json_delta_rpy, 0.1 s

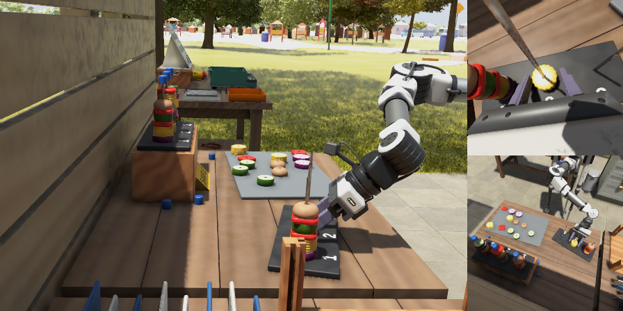R 908 5 30, 60 -36 -71, -51 -86 0, 56. Base. Camera 1359 780 403, -34 -90 -26, -94 34 3

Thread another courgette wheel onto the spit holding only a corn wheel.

{"arm": {"position": {"x": -2.2, "y": 1.3, "z": 0.6}}}
